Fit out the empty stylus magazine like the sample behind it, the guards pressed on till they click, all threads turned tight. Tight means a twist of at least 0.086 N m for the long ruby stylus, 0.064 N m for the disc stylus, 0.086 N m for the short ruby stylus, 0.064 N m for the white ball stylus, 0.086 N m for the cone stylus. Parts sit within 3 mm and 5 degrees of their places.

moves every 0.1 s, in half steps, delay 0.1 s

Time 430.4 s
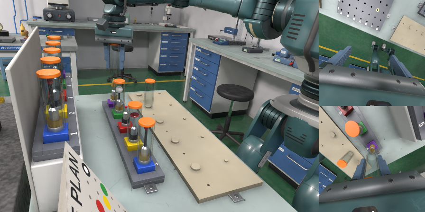C525 R468553431501600501400501500034e520492483 L585518314500600500449500586110e657454297

hold
hold
R500530500
R500562500
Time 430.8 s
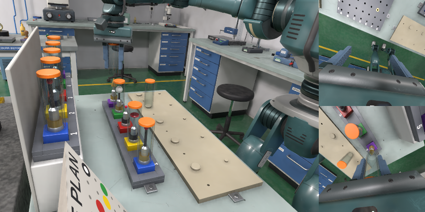C525 R468555430501600501400501500034e520493483 L585518314500600500449500586110e657454297

R500590503
R501596501
R501578501
R500548500
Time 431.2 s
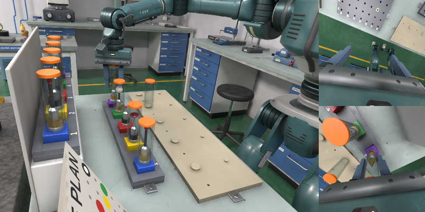C525 R468573431501600501400501500034e519500481 L585518314500600500449500586110e657454297

R500522500
hold
hold
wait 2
R500508500
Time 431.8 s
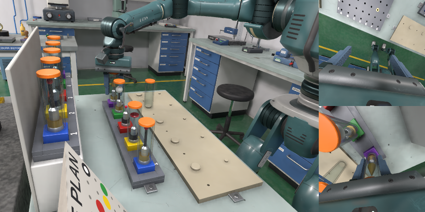C525 R468576431501600501400501500034e519501481 L585518314500600500449500586110e657454297

R500518500
R500524500
R500534500
R500542500
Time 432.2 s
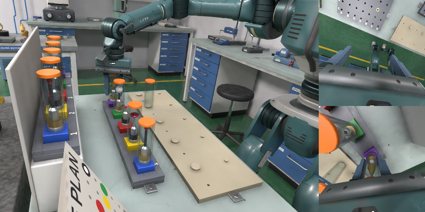C525 R468577431500600501400500500034e519502480 L585517314500600500449500586110e657454297

R500544503
R500544503
hold
hold
R500528503
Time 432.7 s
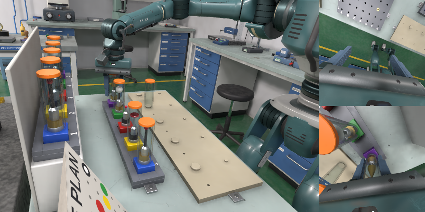C525 R468577431501600500400501500034e518503480 L586517314500600500449500586110e657454297

R500512503
R499498501e500490500 Le500500500
R500488500
R500486500
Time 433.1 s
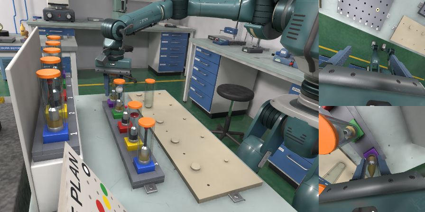C525 R468577431501600501400501500034e519501480 L584518314500600500449500586110e657454297

hold
hold
hold
R499504501
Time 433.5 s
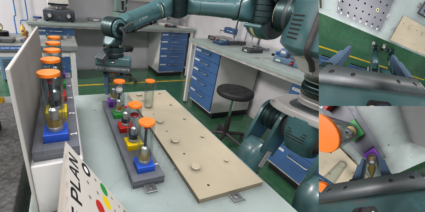C525 R468576431501600501400501500034e519501481 L585517314500600500449500586110e657454297

R499510501
hold
R501502501500500500513
hold
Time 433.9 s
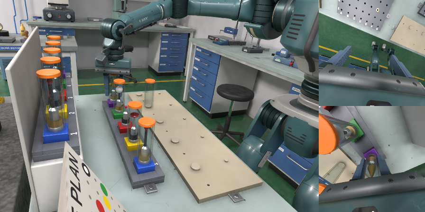C525 R468577431501600500400501500037e519501481 L585518314500600500449500586110e657454297

R500500500
hold
hold
hold
R500478500
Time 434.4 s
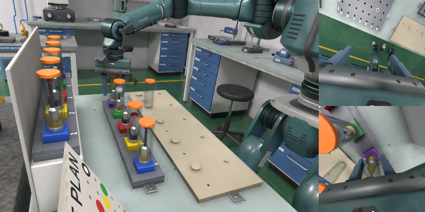C525 R468577431501600500400501500047e519501481 L585518314500600500449500586110e657454297

R500450500
R500422500
R500408500
R501402501
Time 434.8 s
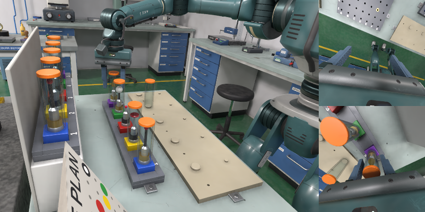C525 R468565431501600500400501500047e519496483 L585518314500600500449500586110e657454297

R507408502501500499508
R523436503
R542470506
R565504509
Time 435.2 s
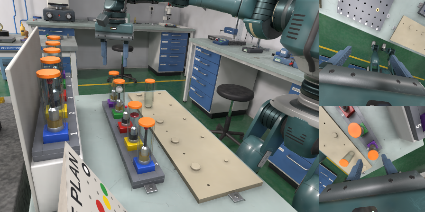C525 R471549431501600501400501500055e521491487 L585518314500600500449500586110e657454297

R582528512e523502553
R592542514
R589544514
R575538511
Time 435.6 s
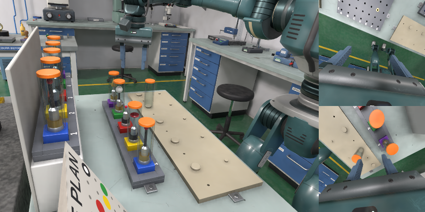C525 R488555434501600501400501500055e527493498 L585518314500600500449500586110e657454297

R556528506
R531514503
hold
hold
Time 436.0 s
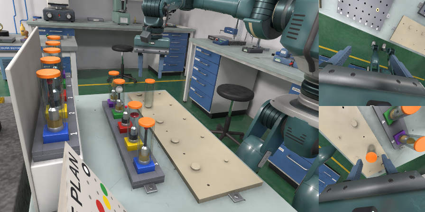C525 R498559435501600501400501500055e529494502 L585518314500600500449500586110e657454297

hold
R500500500
R500504500
R500526500
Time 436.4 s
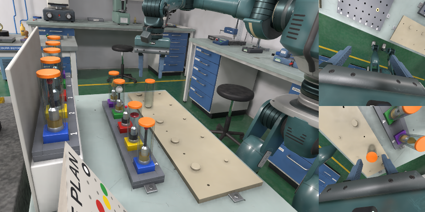C525 R498560435501600501400501500055e529494502 L585518314500600500449500586110e657454297

R500552500
R500578500
R500592500
R500582500
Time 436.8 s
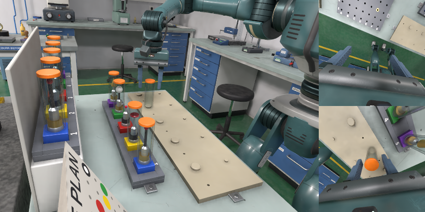C525 R498575435501600501400501500055e527499500 L585518314500600500449500586110e657454297

R500560500500500500476e492512489
R500532500
R500514500
hold
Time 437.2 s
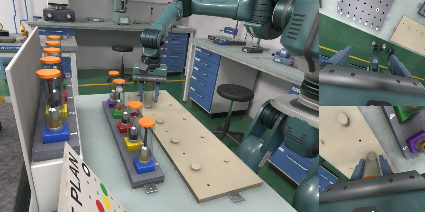C525 R498583435501600501400501500034e526501498 L585518314500600500449500586110e657454297

hold
hold
R500478497500500500496
R499450493
R495422483
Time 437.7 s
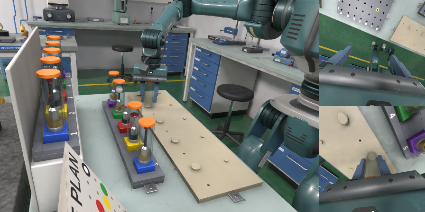C525 R498580435501600501400501500034e526499498 L585518314500600500449500586110e657454297

R490408476
R490416473
R493438479
R496468490
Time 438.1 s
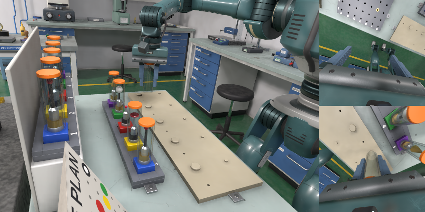C525 R497563430501600501400501500034e525495496 L585518314500600500449500586110e657454297

R499488496
hold
R500500500
R499500499
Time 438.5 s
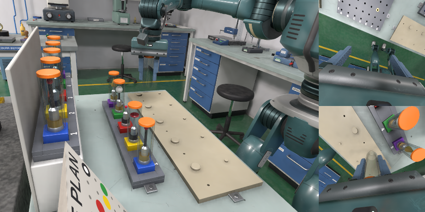C525 R496560429501600501400501500034e525494496 L585518314500600500449500586110e657454297

R493494482e492490483
R486488460e482484462
R477482436
R473478420500498500500
